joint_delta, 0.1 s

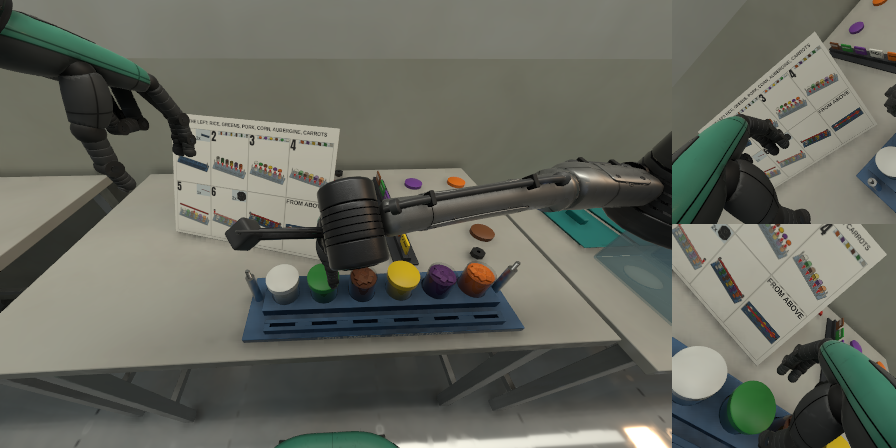R joints 104 32 -92 132 56 -94 98, 398 -7 118, 3 -1 -100, 100 2 3, 63, tips 14 6 124, 24 84 126, 6 84 125, -10 41 57, -22 41 52. L joints 101 68 -51 127 90 -96 42, 408 202 309, 0 0 -100, -96 27 0, 70, tips 14 -4 124, 23 -89 125, 6 -89 125, -10 -40 66, -21 -39 60. Torso joints 230. Base. Head -2 34. Camera 150 -2 437, 74 -3 -68, -4 -100 1

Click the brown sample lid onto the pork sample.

R499612507524500553410510t500496500i500507500m500506500r500499505l501498505 L498501499501498502500501t500501500i500500500m500500500r500500499l500500500 B500500500 E501499
